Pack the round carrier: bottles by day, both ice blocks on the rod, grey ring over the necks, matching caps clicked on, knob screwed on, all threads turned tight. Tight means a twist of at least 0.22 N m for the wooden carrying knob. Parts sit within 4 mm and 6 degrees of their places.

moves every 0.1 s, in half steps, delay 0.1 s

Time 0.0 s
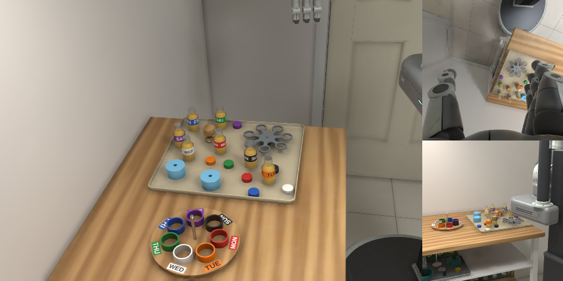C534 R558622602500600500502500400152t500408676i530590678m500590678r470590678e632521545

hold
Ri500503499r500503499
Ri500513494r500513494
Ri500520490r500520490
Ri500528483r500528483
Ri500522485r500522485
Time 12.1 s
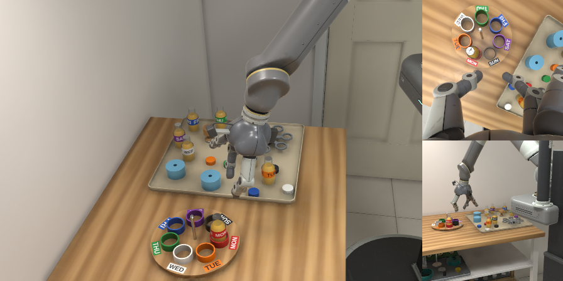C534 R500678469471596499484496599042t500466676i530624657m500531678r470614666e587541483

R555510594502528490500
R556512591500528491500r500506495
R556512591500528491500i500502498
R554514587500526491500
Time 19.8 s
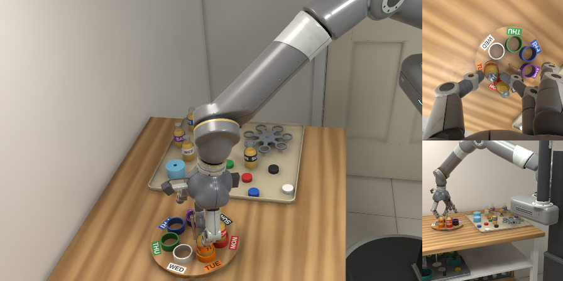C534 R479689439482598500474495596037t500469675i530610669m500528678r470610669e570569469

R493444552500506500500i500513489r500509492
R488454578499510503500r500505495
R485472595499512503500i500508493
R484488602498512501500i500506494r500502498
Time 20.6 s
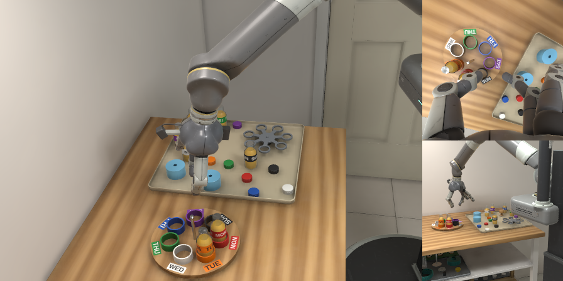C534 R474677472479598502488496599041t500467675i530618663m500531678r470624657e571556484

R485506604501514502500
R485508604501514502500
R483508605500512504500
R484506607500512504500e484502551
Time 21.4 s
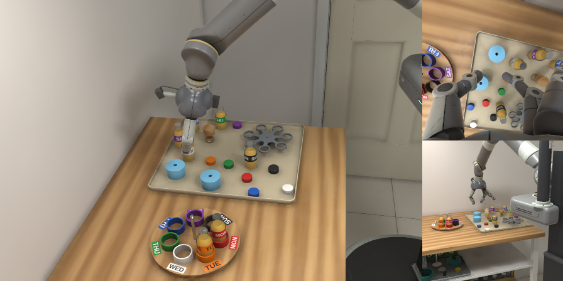C534 R468681519476597506508496600041t500467675i530625657m500531678r470624657e564556504

R487516586499510503500
R490518560499508503500
R496518533
R499512512
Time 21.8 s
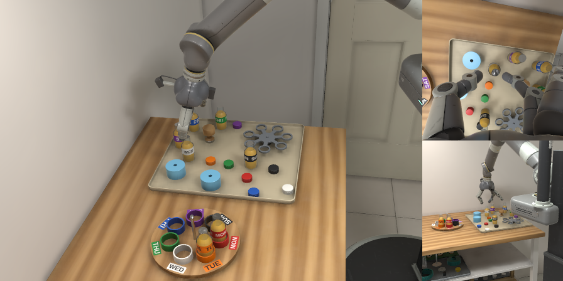C534 R465684538475597508516496599041t500467675i530625657m500531678r470624657e560560513

hold
hold
hold
R502508499t500504500m500496500
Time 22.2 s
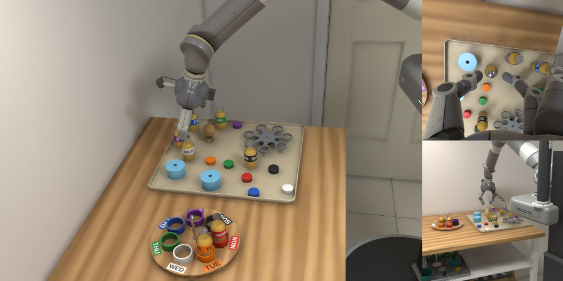C534 R465686539475596508516496599041t500467675i530625657m500531678r470624657e560561514

R503518501502500499500
R503526501m500496500
R502528499t500503501m500496501
R501526502t500503501m500496501
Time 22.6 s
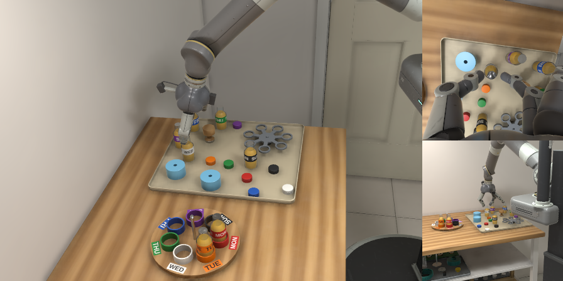C534 R465690539475597509516495599034t500470675i530625657m500527678r470624657e558563513

R501520502t500504500m500495500
R500512500t500505500m500494499
Rt500505500m500494500
Rt500505500m500495500
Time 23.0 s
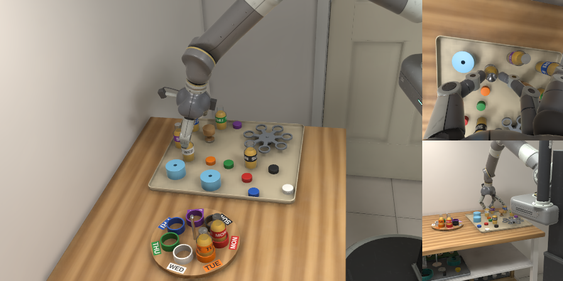C534 R465694540475597509516495599024t500474676i530625657m500521678r470624657e557565514

Rt500505500m500495500
Rt500501500m500498499
Rt500505498i500498501m500490496r500498502
Rt500510496i500495505m500482493r500496504
Rt500514494i500491507m500478490r500492506
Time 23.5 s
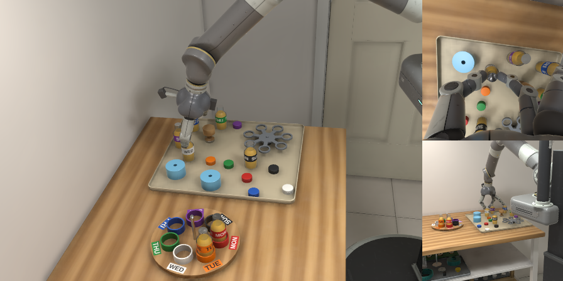C534 R465694540475596509516495599019t500477676i530624658m500519678r470624657e557565514

Ri500491507m500479491r500492506
Rt500514495i500492506m500479491r500492506
R500496500i500492505r500492505
R500484500i500492505r500492505
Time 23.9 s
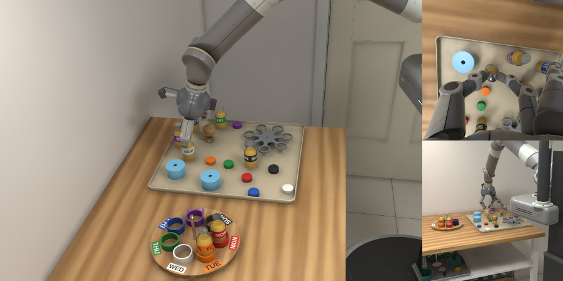C534 R465694540475596509516495599016t500478675i530613666m500517678r470615664e557565514

R502468499i500493504r500492505
R502444495i500492505r500493504
R501426484i500493504r500493504
R499436452500494500500r500494504
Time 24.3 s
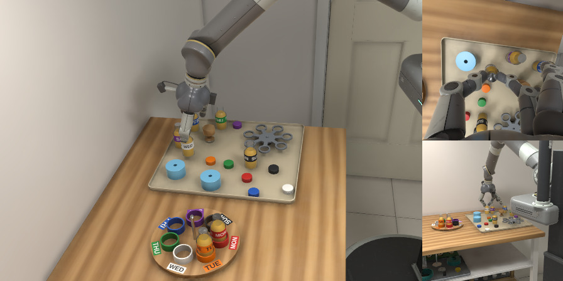C534 R465687539475596509516495599016t500478675i530604672m500517678r470606670e559561513

R501462418500486500500
R500478401501484497500i500498501r500494503
R501482398501484497500i500498501r500493503
R501484398500484500500
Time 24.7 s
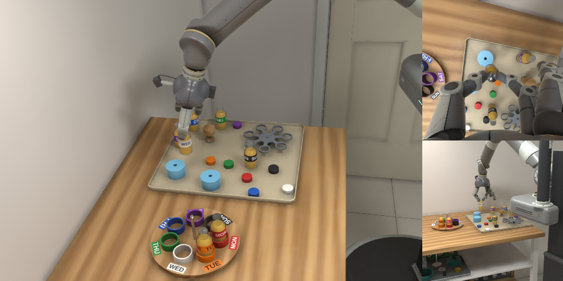C534 R465677523475596507508495600016t500478675i530599675m500517678r470600674e564556506

R501484398500484500500
R501484398500484500500
R503484397498484501500
R503484397498484501500
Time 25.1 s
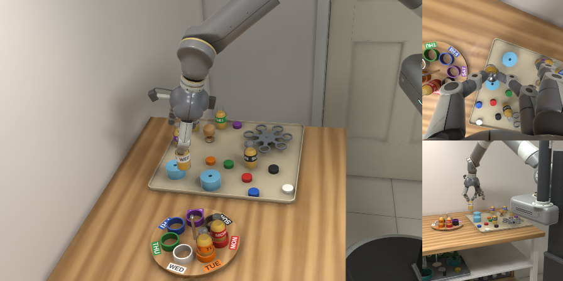C534 R465673501474596504496495600016t500478675i530598675m500517678r470594676e567554496

R501484398500484500500
R501486398499484498500
R501484398499484498500
R502484400500484500500
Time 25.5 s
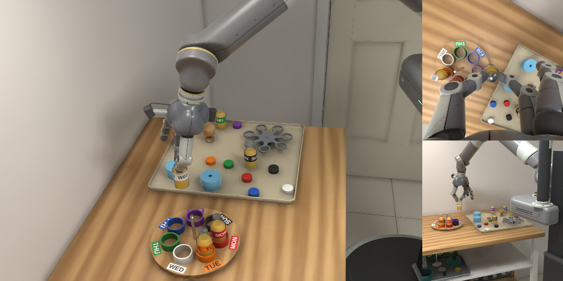C534 R466670478474597500484495599016t500478675i530598675m500517678r470594676e569555488

R503484397500484500500
R503484397498484501500e501516473
R500488401498484501500e499520474
R501512411500486500500e492532468
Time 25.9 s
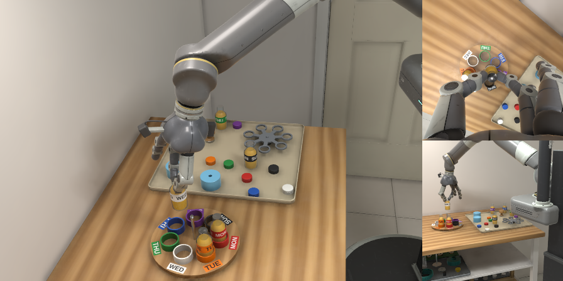C534 R466667455474597497471495596016t500478675i530598675m500517678r470594676e570559481

R502538424500488500500
R500566458
R499576487498498501500
R501562502
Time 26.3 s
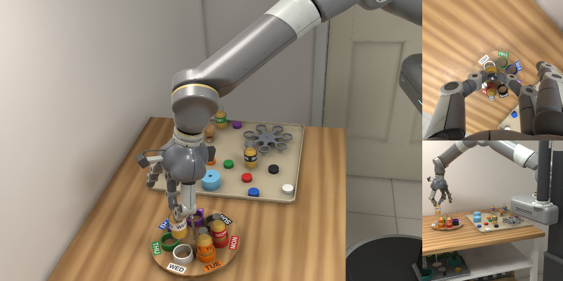C534 R466674439475597496464495593016t500478675i530598675m500517678r470594676e568567474

R502538504
R501516502
R501504502
hold
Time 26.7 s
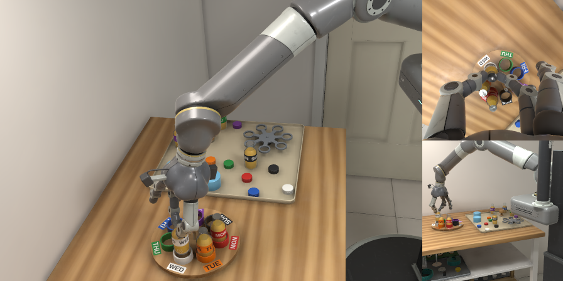C534 R466684439475597495463496593016t500478675i530598675m500517678r470594676e565572473

hold
R500506500
R500514500
R500518500
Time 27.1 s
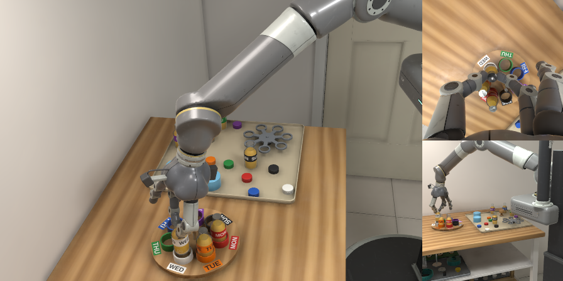C534 R466685439475597495463496593016t500478675i530598675m500517678r470594676e565572473

R500518500
R500520500
R501520502
R501512502
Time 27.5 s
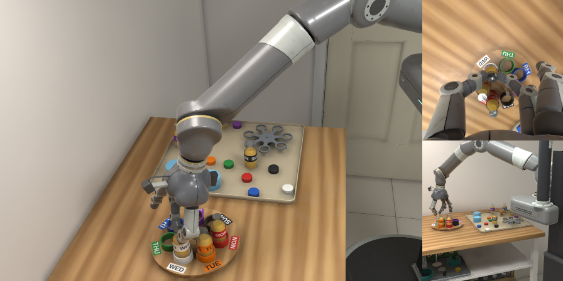C534 R466689439475597495463496593016t500478675i530598675m500517678r470594676e564575473

hold
hold
R500500500
Rt500511496i500499500m500484494
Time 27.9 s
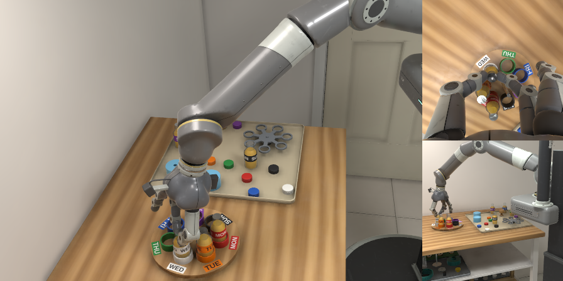C534 R466691439475597495464496593016t500478675i530598675m500517678r470594676e564575473

Rt500504499m500494498
Rt500499500i500501500m500501500
Rt500498500i500501500m500502500
Rt500497500m500503500
Rt500496500m500504500
R500496500t500488500i500513492m500512500r500514493
R500484500t500490500i500519488r500520489
